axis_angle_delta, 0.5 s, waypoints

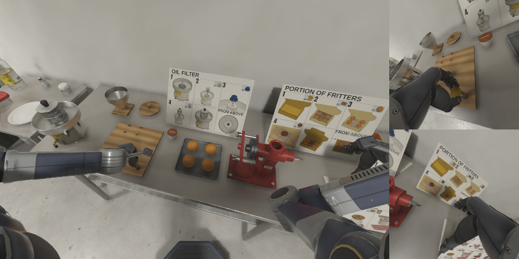R 358 -475 1071, 0 0 -100, 91 -42 0, 96, tips 15 -12 123, 21 106 124, 4 106 125, -13 107 122, -28 104 102. L 463 259 895, 0 0 -100, -96 -27 0, 20, tips 15 -29 124, 24 -63 126, 6 -65 125, -10 -40 58, -21 -40 53. Base. Head 0 50. Camera 111 1 1527, 64 0 -77, 0 -100 0

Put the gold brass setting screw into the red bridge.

right position: 0.0 0.0 0.0; rotation: 0.93 -0.37 -0.03 0.1; thumb: 0.0 0.0 0.0
left position: 0.8 -3.9 5.1; rotation: -0.44 0.69 0.57 15.2; gripper: 0.5; thumb: 0.4 -3.0 -1.3; index: -0.3 1.8 -0.6; middle: 0.0 1.7 -0.7; ring: -0.1 -0.1 -0.2; little: 0.0 -0.2 -0.2
base: 0.0 0.0 0.0
